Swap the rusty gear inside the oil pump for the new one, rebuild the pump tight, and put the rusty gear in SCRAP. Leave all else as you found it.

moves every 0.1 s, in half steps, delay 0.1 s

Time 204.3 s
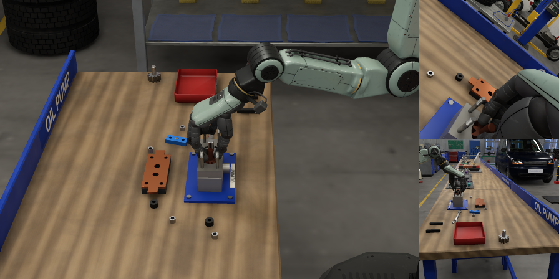C534 R497739591500600500400500505008t520543649i531570650m508570650r487549580e608700615

Rt500501500m500499500
Ri500494500m500501499
Rt500507498i500498499m500496498
Rt501514496i499495498m500492497r500500497
Rt501519494i498494497m499490497r500500496
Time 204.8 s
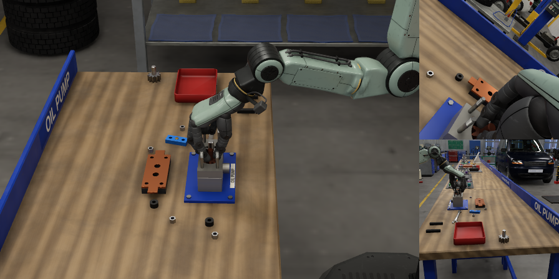C534 R497739591500600500400500505005t520544649i531566650m508568650r487549580e608700615

Rt501517495
R500496500t501516495r500500497
R500492500r500500497
R497488500t501516494i499493497r500500497
R497484500t501518494i498492497m500491495r500500497
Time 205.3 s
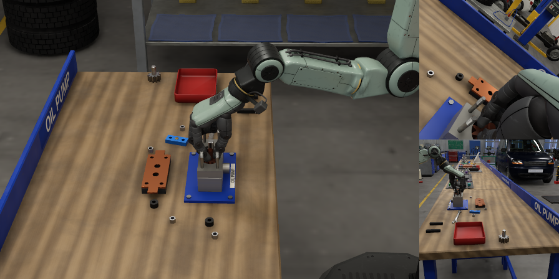C534 R497739591501600500400501505002t520546649i531566650m507567651r487549573e608700615

R500480500t501519493i498491497m500490495r500501497
R500480500t502520493r500501497
R500482500r500501497
R500484500t502520492
Ri498491496r500501498
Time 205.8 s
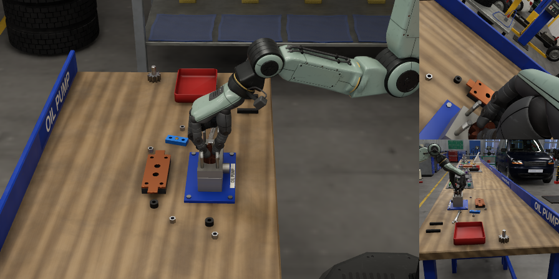C534 R497736591500600500400500505001t520546649i531566650m508567651r487550569e608700615

hold
hold
hold
R500480500t501519493i498492497r500501500
R500458500t501517494i498493497m500491495
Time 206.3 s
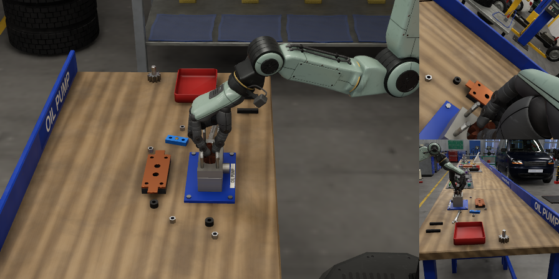C534 R497734591500600500400500505001t520546649i531566650m508567651r487551568e607700615

R502434501t501515495i498494498m500492496
R501424508t500512496i498495498m500493497
R496432536
R494452570
R490474592
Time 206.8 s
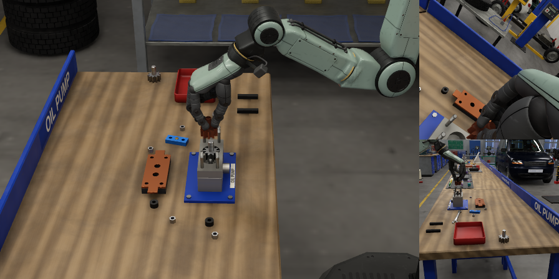C534 R496716599500600500400500505002t520546649i531566650m508568651r487552568e602699615

R491492602
R492500603
R491500602
R491500602
R491500602
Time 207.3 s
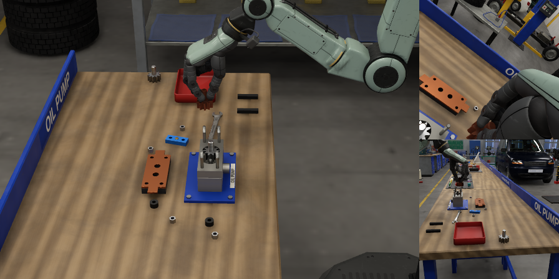C534 R493716627500600499400500505002t520546649i531566650m508568651r487552568e599698620

R491500602t500511496m500493497
R491500602
R491500602
R491498602
R491498602
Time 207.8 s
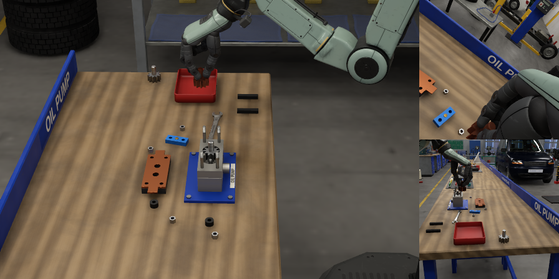C534 R491716656500600499400500505002t520545649i531566650m508568651r487552568e592696629

R491498602
R491500602
R491500602
R491498602
R490498599
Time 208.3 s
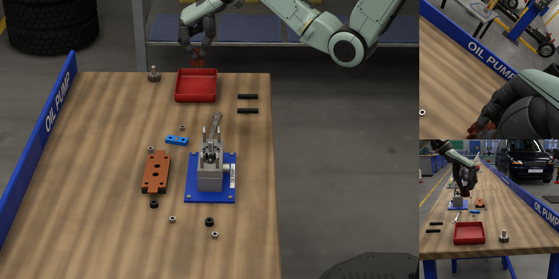C534 R488716684500600499400500505002t520545649i531566650m508568651r487552568e583691642

R492498593
R494498584
R494498567
R496498546
R498498523
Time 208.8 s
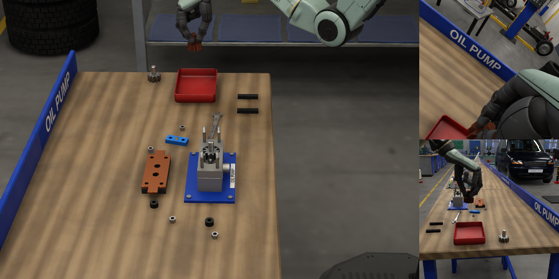C534 R486716705501600499400501505002t520545649i531566650m508568651r487552568e577685654

hold
hold
hold
R500500500
R500508500e500510500
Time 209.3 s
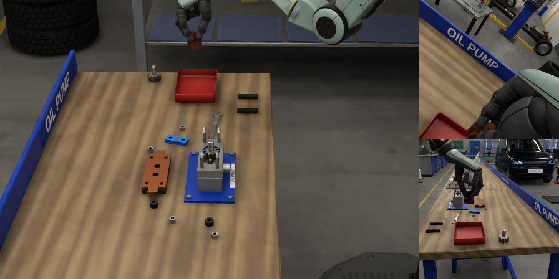C534 R486716706500600500400500505002t520545649i531566650m508568651r487552568e577684654

R500524500e500526500
R501538498i499496499e501540498
R501548498e501544498
R500550500e501544498
R500546500e501542498
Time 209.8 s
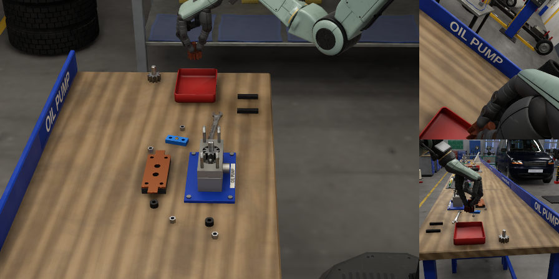C534 R486727706500600500400500505003t520546649i531566650m508568651r487552568e577694654

R500540500e500540500
R500536500e500540500
R500528500e499540502
R500512500e498526503
hold
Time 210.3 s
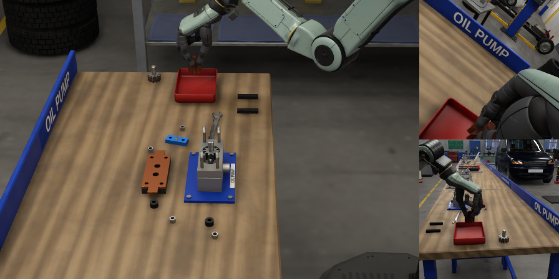C534 R486736706500600500400500505003t520546649i531566650m508568651r487552568e577705654

hold
hold
hold
R500516500
R500532500
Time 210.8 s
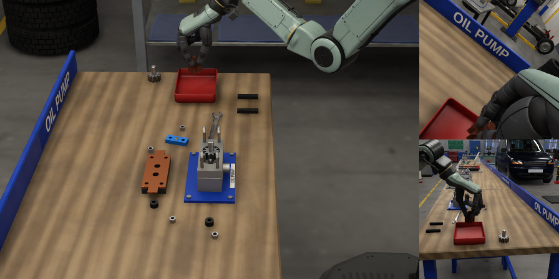C534 R486737706500600500400500505003t520546649i531566650m508568651r487552568e577705654

R501546498
R500548500
R501540498
R501528498
R500520500
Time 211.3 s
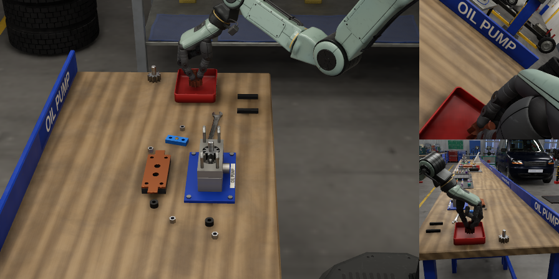C534 R486749706500600500400500505003t520546649i531566650m508568651r487552568e579706652

R500514500
R500506500
hold
hold
Rt501506498i499498499m500497498
Rt500501500i500499500m500499500
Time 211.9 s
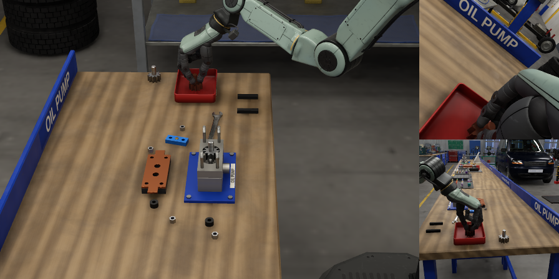C534 R486750706500600500400500505003t520545649i531566650m508568650r487552568e579706652

Rt500499500i500501500m500501500
Ri500501500m500501500
Rt500500499i500501500m500501500
Rt500499500i500501500m500501500
R500500500t500496500i500505500m500505500r500500501
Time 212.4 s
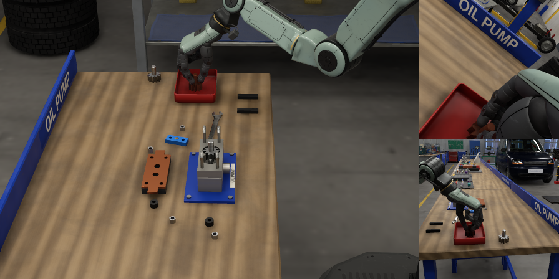C534 R486751706500600500400500505007t520543649i531568650m508569651r487552568e579706652

Rt499493499i500508499m500508499r500498505
Rt499495499i499507499m500506499r500497508
Rt500498500i499503500m500502500r500497508
R500496500i500500501m500499500r500499506
R500490500r500500504
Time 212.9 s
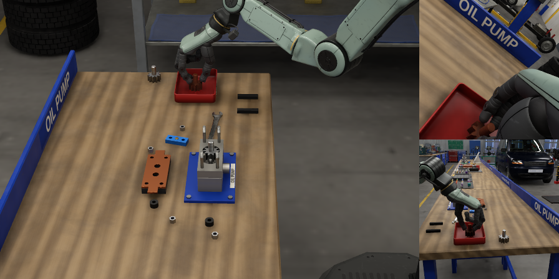C534 R486750706500600500400500505020t520537649i531576650m508576650r487548577e579706652

R500478500i500499500
R500462500
R500444500
R501428498
R496416502
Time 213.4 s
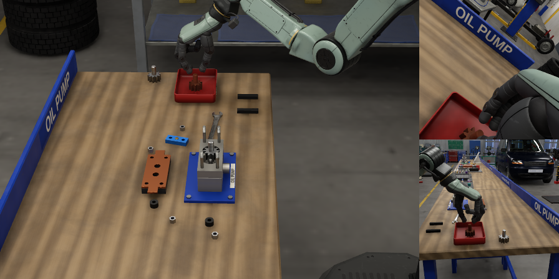C534 R486738706500600500400500505018t520537649i531575650m508575650r487549579e577705654

R488408506
R467428518500502500500
R435466535500506500500
R417492544498506499500
R414502544500506500500
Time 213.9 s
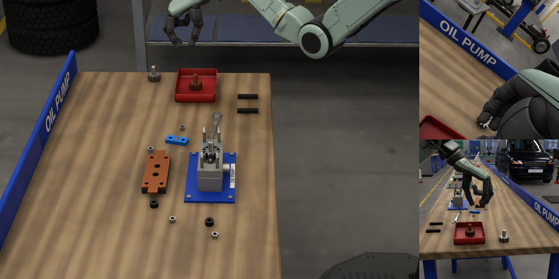C534 R474723713501600499400501508018t520537649i531575650m508575650r487549579e565694662

R421510541502506501500
R434520536502506501500
R443528531
R462548519
R484566508502502504500
